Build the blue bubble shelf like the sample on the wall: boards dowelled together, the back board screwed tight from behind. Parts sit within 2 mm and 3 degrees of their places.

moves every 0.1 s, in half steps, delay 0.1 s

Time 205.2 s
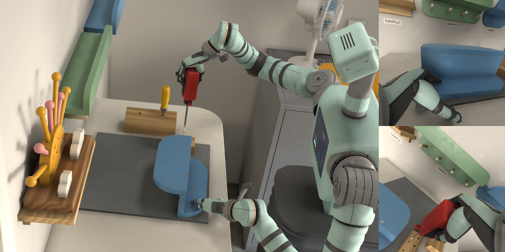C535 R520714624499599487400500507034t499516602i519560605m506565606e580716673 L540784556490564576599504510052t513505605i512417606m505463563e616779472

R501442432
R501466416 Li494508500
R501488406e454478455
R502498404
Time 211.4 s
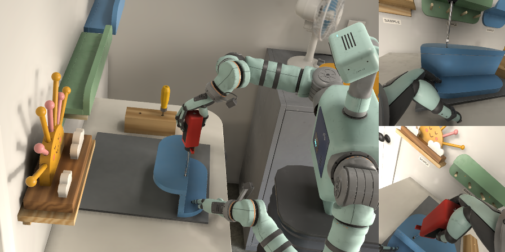C535 R521718561499599486400500507032t496517601i518559605m505565606e554703634 L541784556491564577600503509053t513505605i513416605m505463563e616778472

R497522500t521548476 Li491496495
Li491496495
R497522500 Li491495495
R497522500 Li491495494
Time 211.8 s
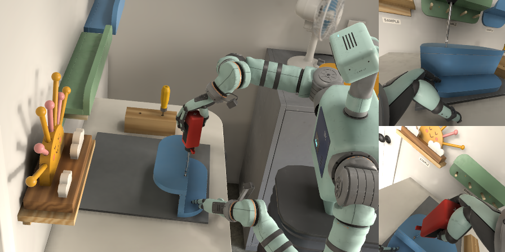C535 R521718560499599485400500507032t496518601i520559605m507565606e554704634 L541784556491564577600503509054t513505605i512414605m505463563e616778472

Li491494494
R494522501 Li491494494
R494524501 Li492494494
Li492494494
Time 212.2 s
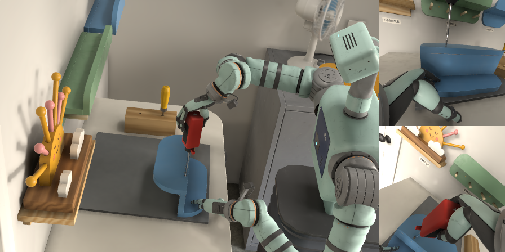C535 R521719560498599485400499507032t496518601i520559605m507565606e554704634 L541784556491564577600503509055t513505605i512411604m505463563e616778472

Li492494494
Li492495494
R494524501 Li493496495
Li493496495
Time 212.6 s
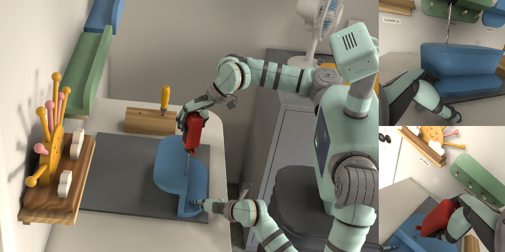C535 R521719560499599485400499506032t496518601i520559605m507565606e554704634 L541785556491564577600503509056t513505605i511409603m505463563e616778472

R496524502 Li493496495
Li493497495
R496524502 Li494497495
Li494497496
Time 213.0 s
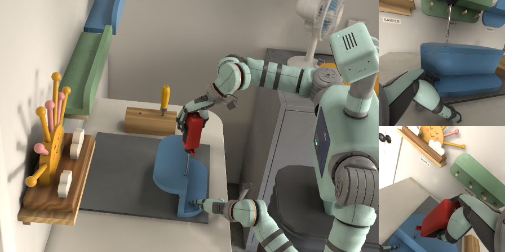C535 R521720560499599485400499506032t496518601i520559605m507566606e554705634 L541785556491564577600503509056t513505605i511408602m505463563e616778472

R494524501 Li494497496
R494524501 Li494498496
R496524502 Li495498496
R496524502 Li495498496
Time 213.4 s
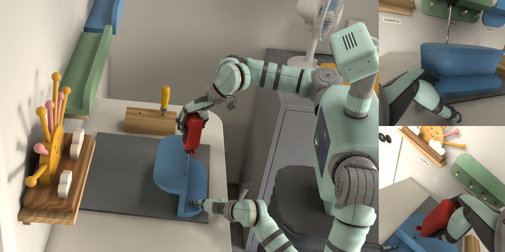C535 R521720560499599485400499506031t496518601i520559605m507566606e554705634 L541785556491564577600503509056t513505605i512408603m505463563e616778472

Li495498496
R496524502 Li495498496
R496524502 Li495498496
R496524502 Li495498496
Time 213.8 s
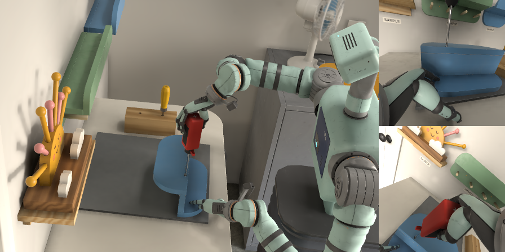C535 R521720560499599485400499506031t495518601i520559605m507566606e554705634 L541785556491564577600503509056t513505605i512409603m505463563e616778472

R496524502 Li495498496
R496524502 Li495498497
R496524502 Li495499497
R496524502 Li495499497
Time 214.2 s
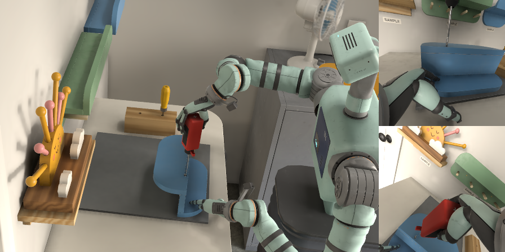C535 R521721560498599485400499506031t495518601i520559605m507566606e554706634 L541785556491564577600503509056t513505605i512409603m505463563e616778472

R496524502 Li495499497
R496524502 Li495499497
R496524502 Li495499497
R496524502 Li495499497
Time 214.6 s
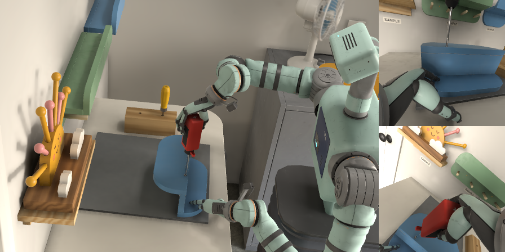C535 R521721560499599485400499506031t495518601i520559605m507566606e554706634 L541785556491564577600503509056t513505605i512409603m505463563e616778472

R496524502 Li495499497
Li495499497
R495524503 Li495499497
R495524503 Li496499497
